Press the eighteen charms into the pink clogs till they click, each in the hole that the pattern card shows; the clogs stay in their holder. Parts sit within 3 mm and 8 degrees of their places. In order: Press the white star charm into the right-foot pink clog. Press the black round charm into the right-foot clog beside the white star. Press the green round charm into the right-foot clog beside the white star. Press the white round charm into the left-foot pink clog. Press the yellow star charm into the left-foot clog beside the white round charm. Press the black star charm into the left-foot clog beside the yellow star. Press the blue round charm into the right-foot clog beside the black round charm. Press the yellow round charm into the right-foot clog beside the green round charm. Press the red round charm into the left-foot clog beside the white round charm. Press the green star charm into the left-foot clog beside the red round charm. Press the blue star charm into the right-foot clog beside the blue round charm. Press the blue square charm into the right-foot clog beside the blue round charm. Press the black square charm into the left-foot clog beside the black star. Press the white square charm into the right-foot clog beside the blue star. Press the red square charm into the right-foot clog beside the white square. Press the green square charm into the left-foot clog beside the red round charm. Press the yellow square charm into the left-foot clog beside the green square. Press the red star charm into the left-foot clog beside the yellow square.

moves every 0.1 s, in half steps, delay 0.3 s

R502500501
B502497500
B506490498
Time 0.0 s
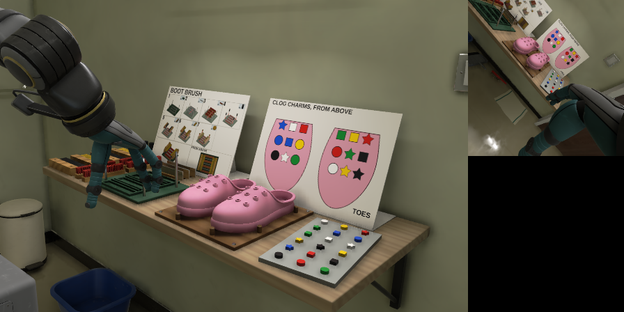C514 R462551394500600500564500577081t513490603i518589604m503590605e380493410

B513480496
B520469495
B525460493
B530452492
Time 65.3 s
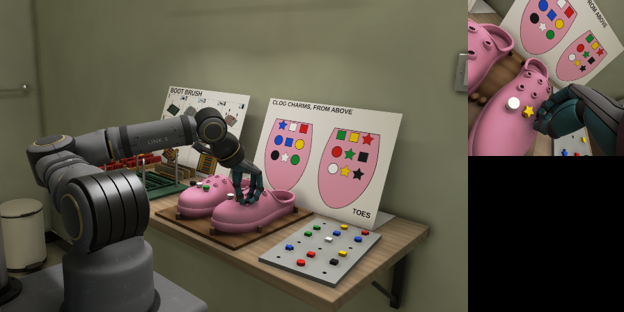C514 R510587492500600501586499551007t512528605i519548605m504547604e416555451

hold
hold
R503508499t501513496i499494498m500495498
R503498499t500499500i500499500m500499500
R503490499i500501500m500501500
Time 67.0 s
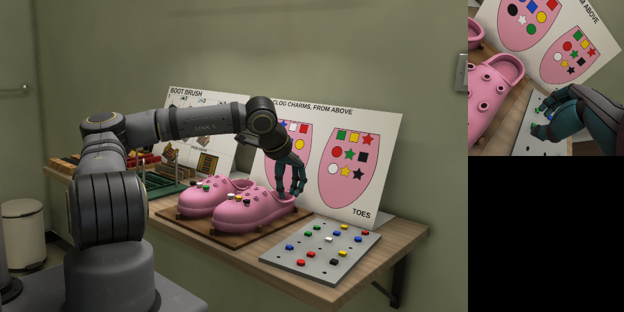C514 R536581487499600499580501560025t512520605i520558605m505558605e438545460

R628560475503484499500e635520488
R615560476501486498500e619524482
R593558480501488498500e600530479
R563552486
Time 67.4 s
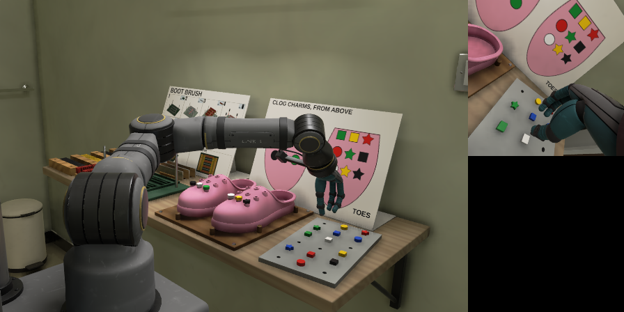C514 R559590483499600499574501567025t512520605i520558605m505558605e461546463

R537546493
R516540498
R507530498
hold
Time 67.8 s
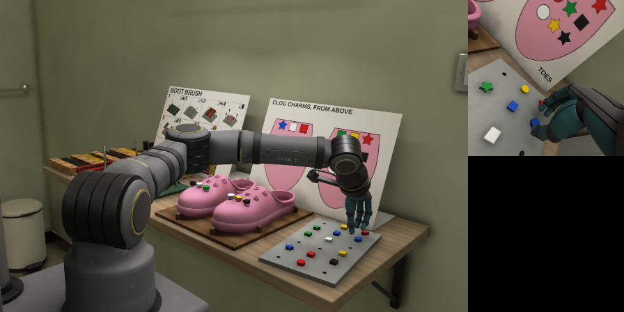C514 R573599479500600499570501572025t512520605i520558605m505558605e478550459

R501510498
hold
hold
Rt500500499
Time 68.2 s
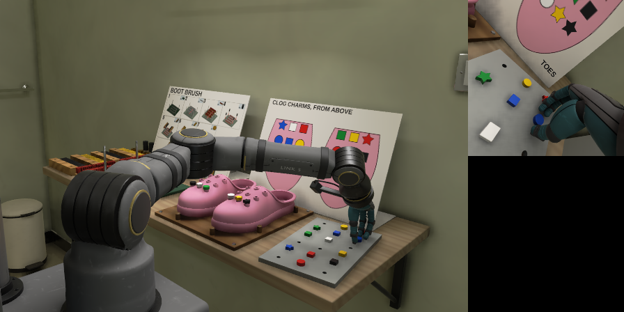C514 R575603479500600500570500572025t512520605i520558605m505558605e481552459

Rt500505500i500497500m500497500
R499502502t500506500i500495500m500495500
Rt500505500i500495500m500495500
Rt500506500i500494500m500495500
Rt501506500i500494500m500495500
R500504500t501506500i500494500m500495500
R500504500t501502500i500499500m500495500
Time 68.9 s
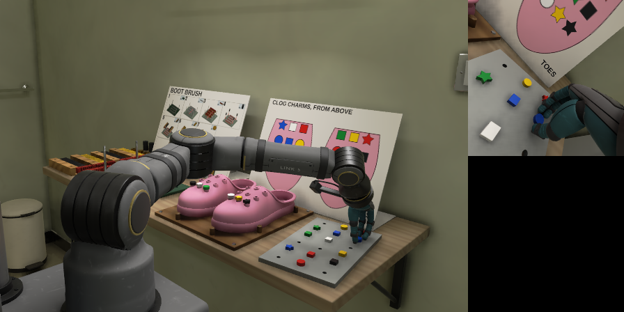C514 R574603479500600500570500572018t512524605i520554606m505554605e480552459

Rt501505498i500497499m500499499
Rt501509497i499496498m500498498
Rt501512497i499494498m500497498
Rt501512497
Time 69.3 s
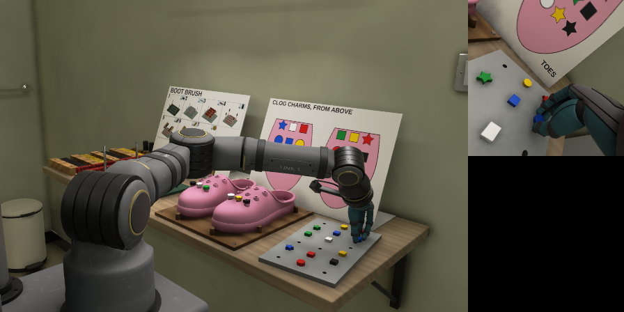C514 R574603479500600500570500572012t512525606i520550606m505550606e480552459

hold
hold
Rm500496498
R500502500
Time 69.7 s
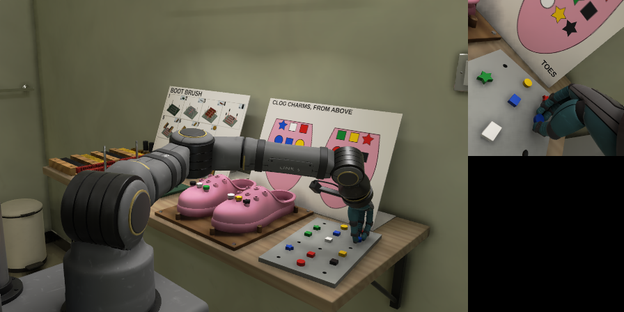C514 R574603479500600500570500572011t512526605i520550606m505550605e480552459

R500492500
R497480503
R483466511
R464454520e466480510
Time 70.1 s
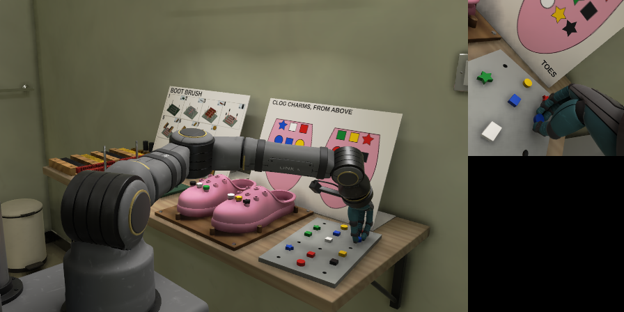C514 R574603479500600500570500572011t512526605i520550606m505549605e480552459

R435446535e440478517
R413440548e416476519
R395436556e399476517
R389436560e399476510
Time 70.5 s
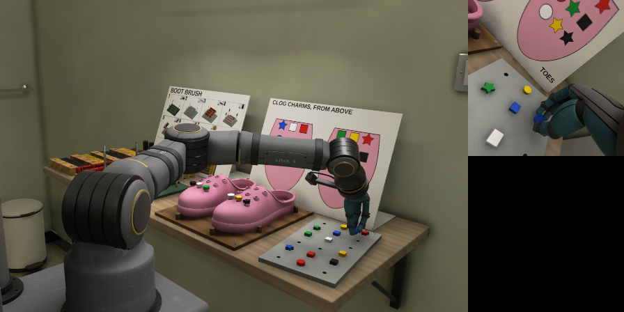C514 R571598481500600500569500572011t512526605i520550606m505550605e478549460

R386438561e400480504
R386442561e400484498
R386444563e404492493
R384448562e408494488
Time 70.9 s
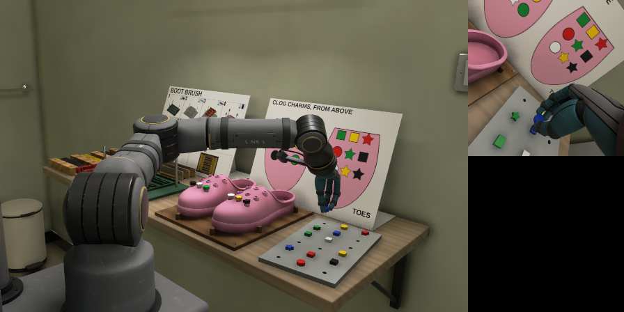C514 R554588490501600500570500572010t512526605i520550606m505550605e462546463

R384450562499498502500t503511497e414498484
R383452564e420498480
R383454564e425502477
R382458566e428502474
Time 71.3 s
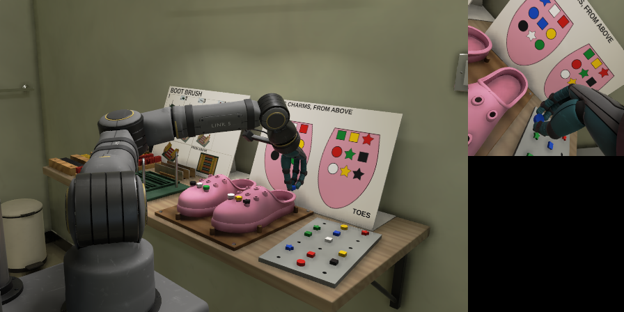C514 R535579501501600500570500572010t512526605i520550606m505550605e446544462

R380462565e437506475
R378466564e443508476
R378472566e450514479
R378482566e455512478
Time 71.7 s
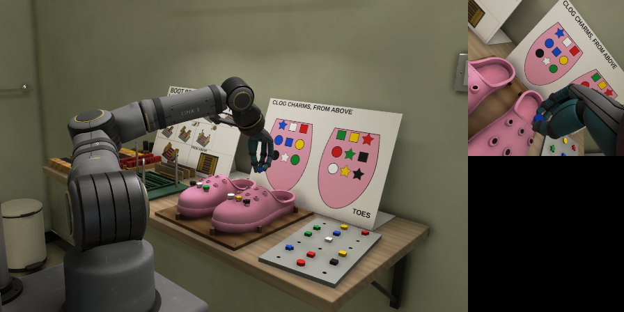C514 R516571512500600500569500572011t513526605i520550606m505549605e433544459

R380502565e462520483
R386520561e465526484
R413540548
R443552531
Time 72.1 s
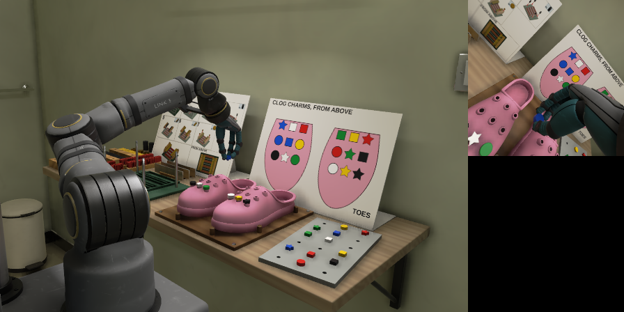C514 R495567523500600499569500572011t513526605i520550606m505549605e424546455

R473552515
R490544505
R500528500502500501500
R503514499
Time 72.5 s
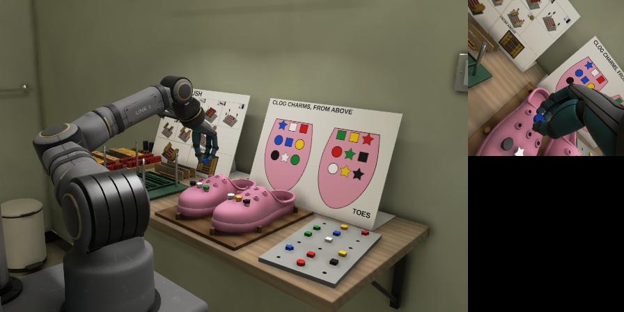C514 R481573531500600499569500572011t513526605i520550606m505549605e419550453

R503504499
Rt501510497i499494498m500497499
hold
hold
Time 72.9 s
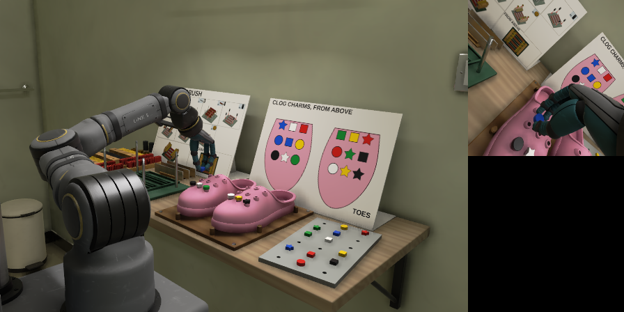C514 R481578531500600500569500572011t513526605i520550606m505549605e417553452

R503512499
R501524496
R501530496e494520498
R501526496
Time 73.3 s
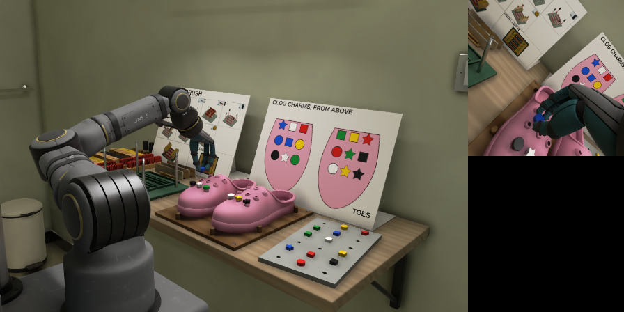C514 R481578531500600500569500572010t513527605i521550606m506550605e417553452

R503520499
R503514499
R502508501
hold
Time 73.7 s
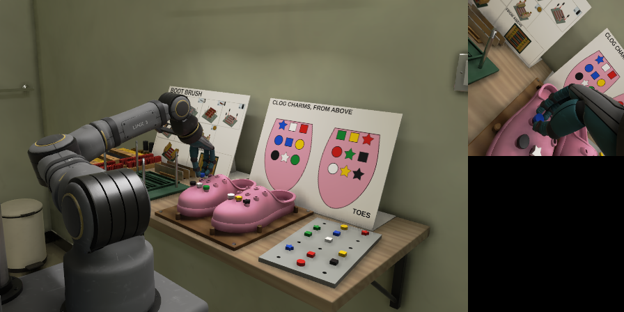C514 R481583531500600500569500572010t513527605i521550606m506550605e417555451

hold
hold
hold
Rt501508498i499495498
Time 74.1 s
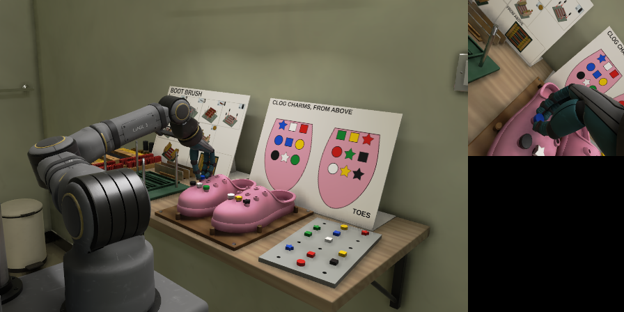C514 R481584531500600500569500572010t513527605i521550606m506550605e416556451

Rt500503500i500498500m500499500
Rt500499500i500501500m500501500
Rt500499500i500502500m500502500
Rt500498500i500502500m500502500
Rt500498500i500503500m500503500
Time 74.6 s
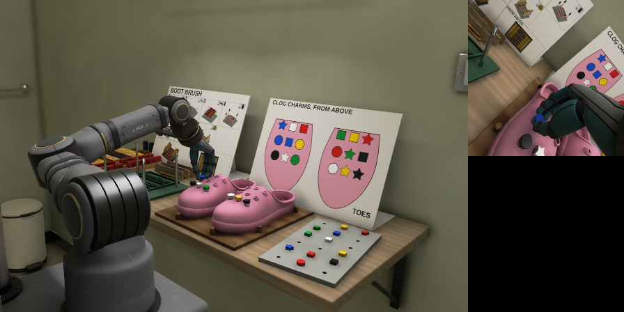C514 R481584531500600500569500572012t512526605i521550606m506550605e416556451

Rt500496500i500504500m500504500
Rt500498500i500504500
Rt501500500i499502500
hold
R503498499
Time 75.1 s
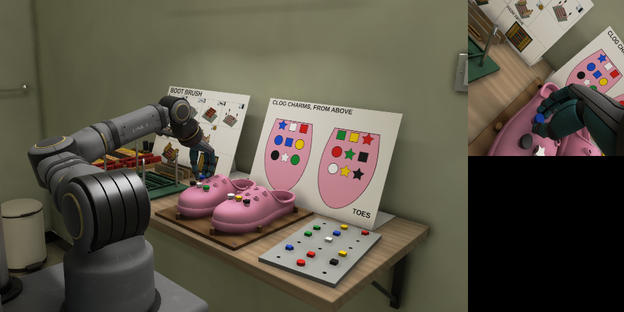C514 R481584531500600500569500572017t512523605i521553606m506553605e416556451

R503488499
R504480500501500498500
R512478509510500491500
R521486517517500483500
R519498516517500485500
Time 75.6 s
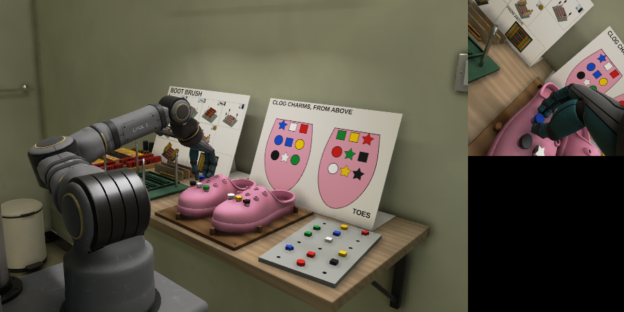C514 R481584531500600500569500572020t513523605i520555606m506555605e416556451

R513508510
R506514502
R504518501503500499500t500501500
R504522501t500501499
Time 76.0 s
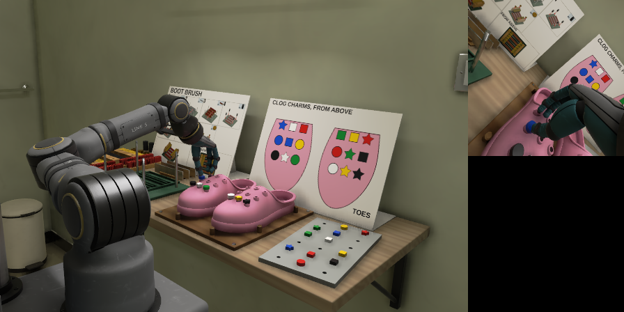C514 R483581533507600507569491572020t513523605i520555606m506555605e416557451

R504524501
Rt500502499
hold
hold
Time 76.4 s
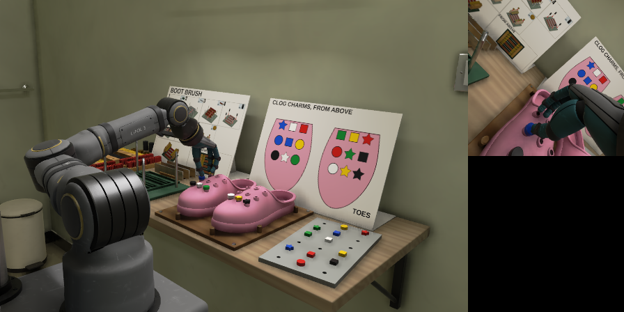C514 R483582534508599509569488572020t513522605i520555606m506555605e415558451

R505510504t500498501i500503500m500503500e500510500
R506498502e500506500
R506490502t500497501e503504503
R506482500
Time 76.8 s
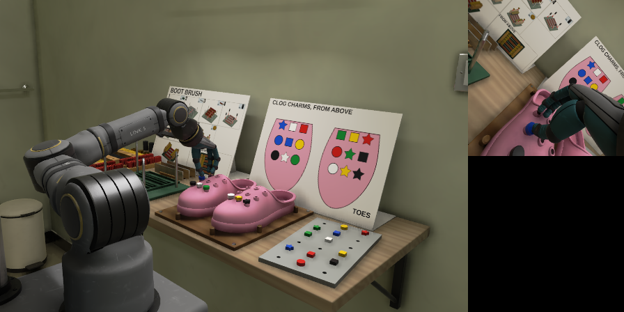C514 R483582534508599509569488572020t512523604i520555606m506555605e415558451

R515472495
R531464486500500500500
R564466473497500501500
R595472460497500503500e536470523
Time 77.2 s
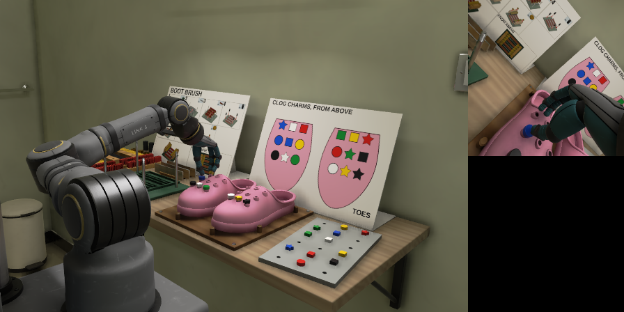C514 R484581534508599509569488572025t512521605i520558606m506558605e416558451

R620480450497500503500e552468531
R631486446497500503500e561470532
R633492444497500503500e571470534
R631498444496500505500e576472532
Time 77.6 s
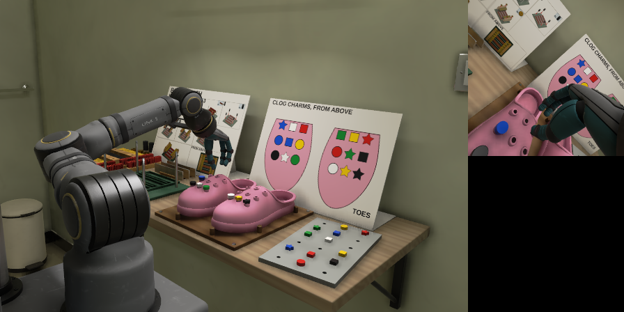C514 R494575530507599508569489572025t512520605i520558606m506558605e419554453

R631502444e583476530
R631506444497500503500e589478526
R631510444497500503500e595482522
R631514444495502502500e602486518
